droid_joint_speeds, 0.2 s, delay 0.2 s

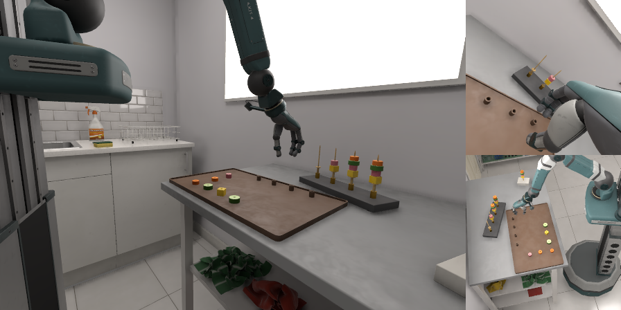R joints -2 47 113 -17 0, 606 39 155, 1 0 -100, 100 4 1, 40, tips 15 19 124, 24 74 125, 7 74 126. Torso joints 845. Base. Camera 185 -549 257, 37 92 -16, 93 -37 2

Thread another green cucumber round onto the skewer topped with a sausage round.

[0.01, 0.15, 0.55, -0.70, -0.01, 0.58, 0.000, 0.000, 0.000, 0.000, 0.000, 0.000, 0.000, 0.000, 0.000, 0.000, 0.000, 0.000, 0.00]
